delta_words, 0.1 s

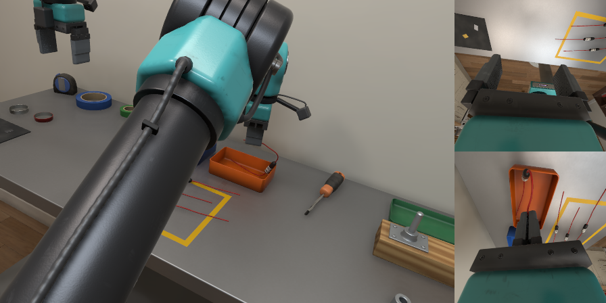R 108 356 715, 1 100 2, -18 2 -98, 2. L -337 214 757, 0 100 0, 88 0 -48, 94. Camera 467, 6 48 87, 99 -12 0

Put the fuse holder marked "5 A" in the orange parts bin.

R left 18 down 25 away 4 cw 9 close 1
